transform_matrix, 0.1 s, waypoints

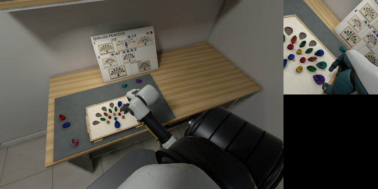R 383 -276 79, 0 0 -100, 99 -10 0, 19, tips 15 23 124, 15 70 125, 7 43 74, -10 40 66, -22 39 59. Base. Head -40 52. Camera 55 -52 700, 45 -40 -80, -65 -76 1
matrix: 0.100 0.995 0.000 0.383 0.995 -0.100 -0.003 -0.276 -0.003 0.001 -1.000 0.079; gripper: 0.019; thumb: 0.015 0.023 0.124; index: 0.015 0.070 0.125; middle: 0.007 0.043 0.074; ring: -0.010 0.040 0.066; little: -0.022 0.039 0.059
base: 0.000 0.000 0.000
head: -0.706 0.909

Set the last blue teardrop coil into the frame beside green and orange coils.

matrix: 0.097 0.995 0.001 0.384 0.995 -0.097 -0.003 -0.276 -0.003 0.001 -1.000 0.079; thumb: 0.016 0.023 0.124; index: 0.015 0.071 0.125; middle: 0.007 0.044 0.074; little: -0.021 0.039 0.059
base: -0.004 0.001 0.021
head: -0.700 0.908
